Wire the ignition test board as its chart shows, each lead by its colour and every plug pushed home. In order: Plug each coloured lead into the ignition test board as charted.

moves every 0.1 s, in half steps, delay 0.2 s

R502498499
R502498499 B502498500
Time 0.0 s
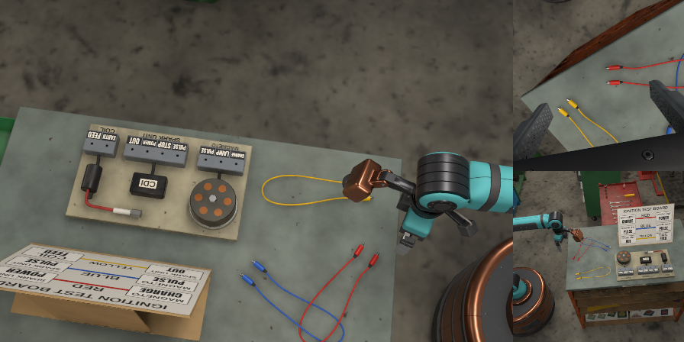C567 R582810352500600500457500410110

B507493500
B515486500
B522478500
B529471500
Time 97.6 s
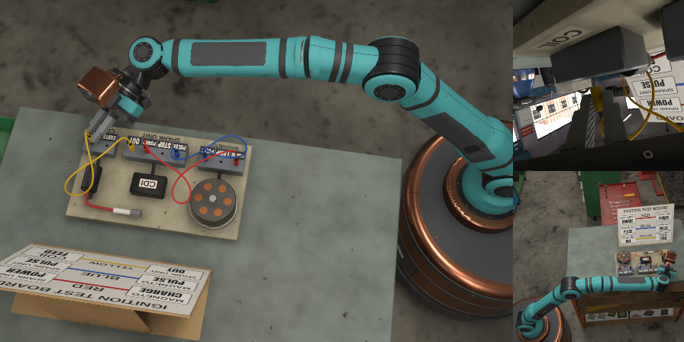C567 R408842414441533426578501438011

R502500499
R502490499
R502486499
R499482498
hold
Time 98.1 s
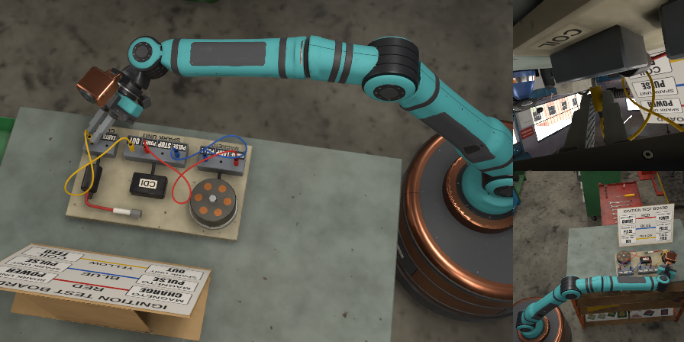C567 R408842414442534426578500438011

R501488497
R502496499
R502502499
R503508501
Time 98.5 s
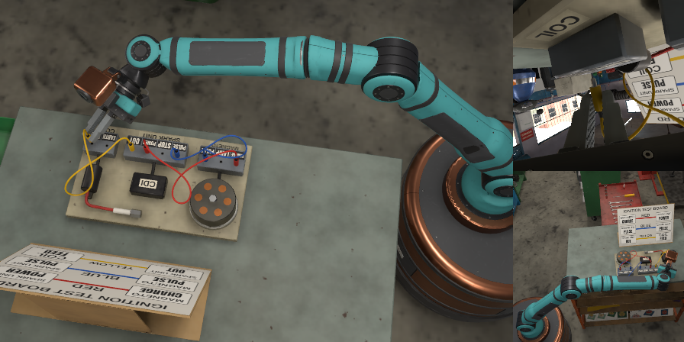C567 R408840413442535427578501438011

R503512501
R503516501
R503518501
R503520501
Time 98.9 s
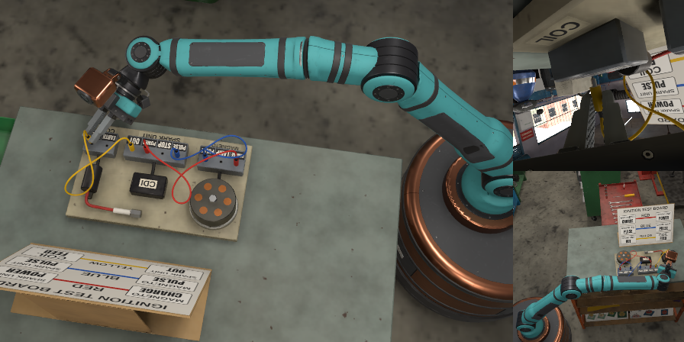C567 R408841413442535427578501438011

R503526501
hold
hold
R503506501
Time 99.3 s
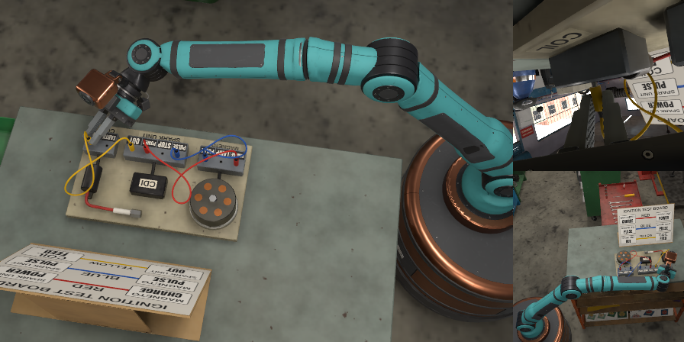C567 R408843413441533426578501438011

R503498501
R503496503
R505494502
hold
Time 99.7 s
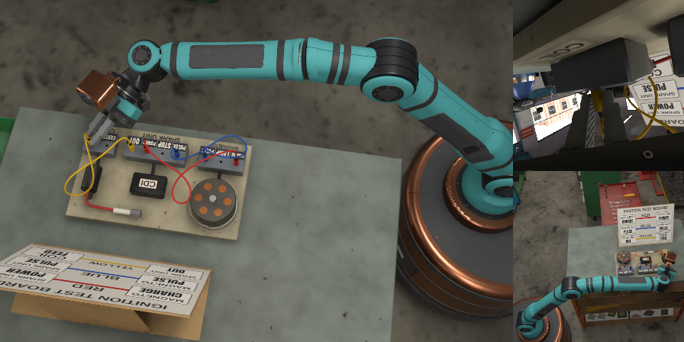C567 R407844413441533426578501438011

hold
R505494502500500500510
hold
hold
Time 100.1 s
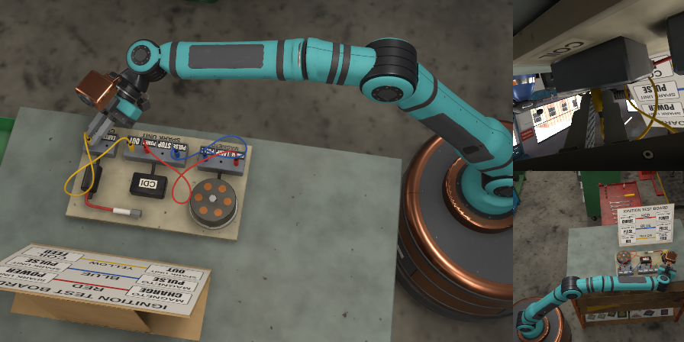C567 R407844413442534426578501438011

hold
R503494501
R509488507
R517478519
R535460539
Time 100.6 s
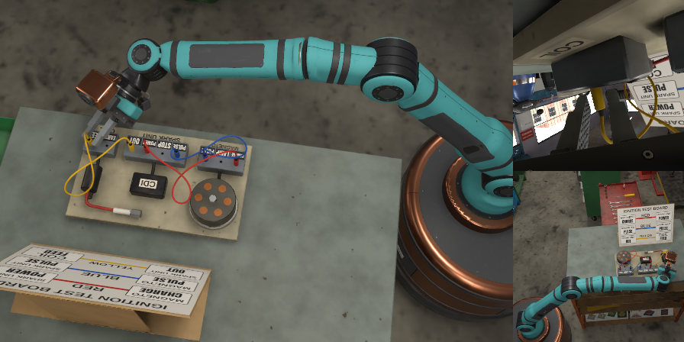C567 R408844413442534426578500438021

R552442558
R568428573502498499500
R583424583502496499500
R593426590503492497500
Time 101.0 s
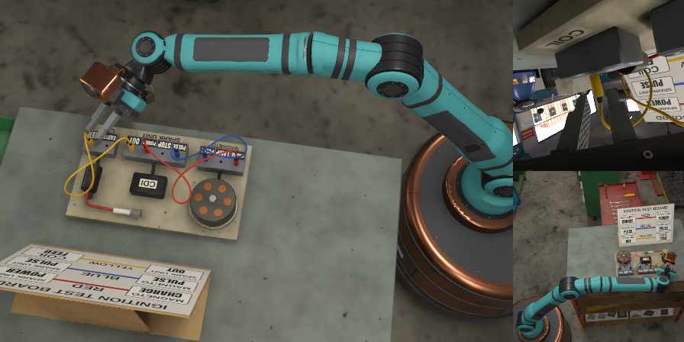C567 R411839418441534426578500438021

R602432591505488496500
R610442590508484493500
R618452588510480492540
R626466585512476492540
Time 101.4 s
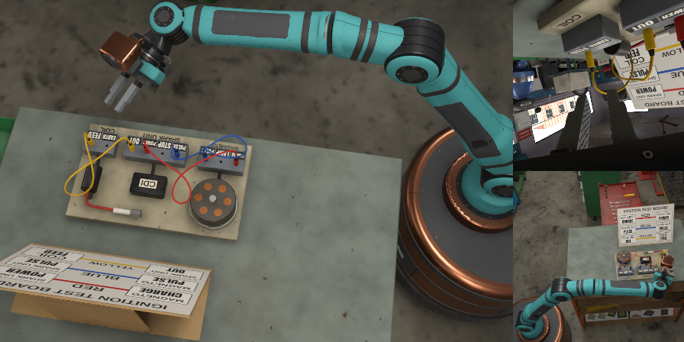C567 R424829430444536425580501440021

R632480580512472492540
R638496572514468493540
R642510564518464491540
R635516552522458490520
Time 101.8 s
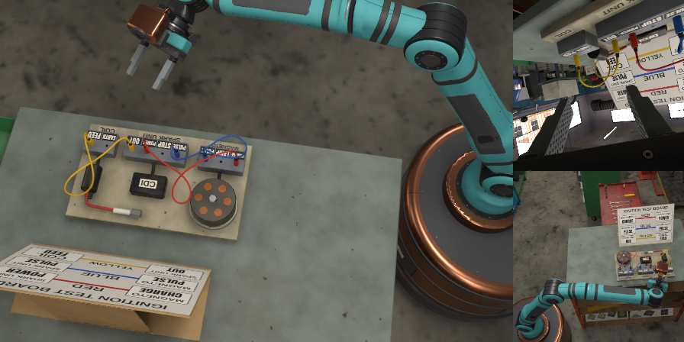C567 R442823443454541422586501449069

R622518539524456489500
R592512527520460491500
R563506516516468492500
R535502509511478496500
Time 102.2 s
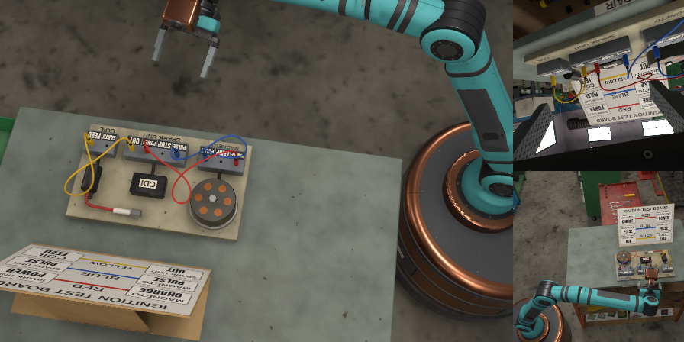C567 R462825452471551419594501467110

hold
hold
hold
R504496499
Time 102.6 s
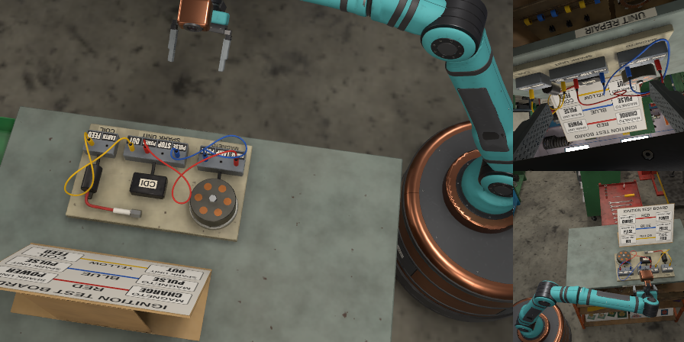C567 R470826454483557420598501480110

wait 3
R502498499
R501498497
hold
hold
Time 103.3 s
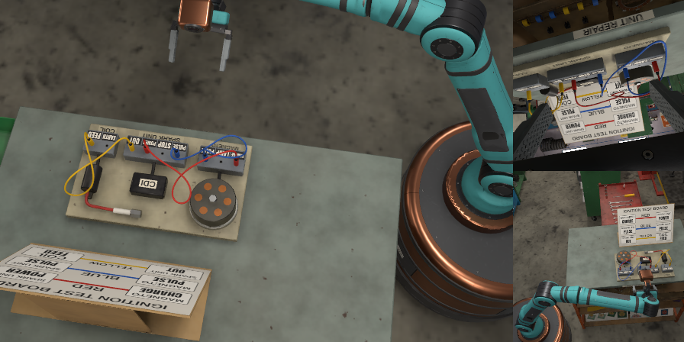C567 R470826454484558420598501481110

hold
hold
hold
R503498501
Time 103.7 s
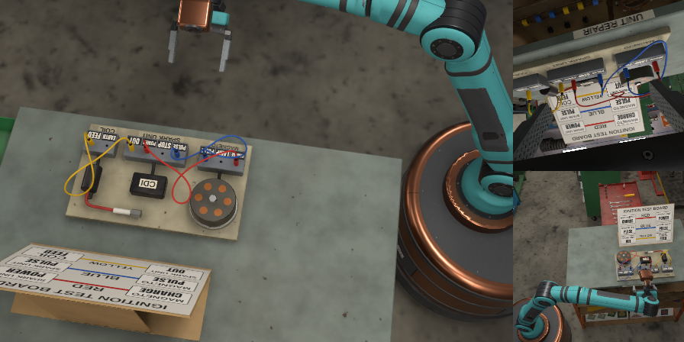C567 R470826454484558420598501481110

hold
hold
hold
hold
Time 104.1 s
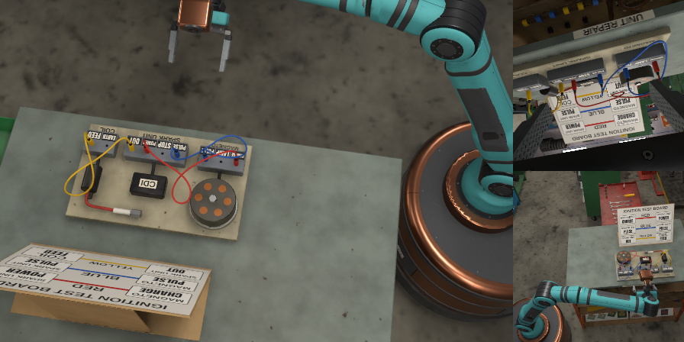C567 R470826454484558420598501481110

done
